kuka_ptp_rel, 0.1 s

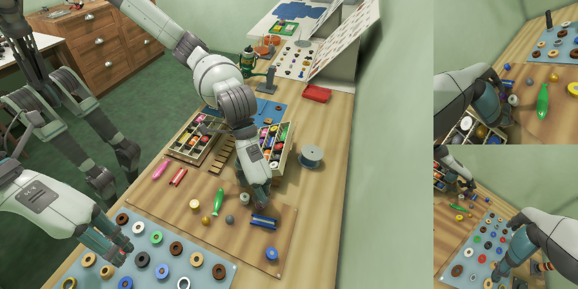R joints 26 34 3 129 30 -93 19, 584 -332 171, 0 0 -100, 100 0 0, 119, tips 21 -14 152, 30 130 154, 6 130 155. L joints 64 20 -53 84 37 -60 12, 799 -41 39, 3 -3 -100, -81 58 -4, 21, tips 24 -29 133, 25 -88 135, 9 -54 93. Torso joints 494. Base. Camera 876 -366 582, -33 60 -73, 89 45 -3

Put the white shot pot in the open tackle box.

R: PTP_REL {A1 0.04, A2 -0.01, A3 -0.05, A4 0.00, A5 -0.03, A6 -0.03, A7 0.02}
L: PTP_REL {A1 -0.33, A2 -0.22, A3 -0.20, A4 -0.42, A5 -0.15, A6 0.59, A7 -0.28}
L: GRIP(21.9)
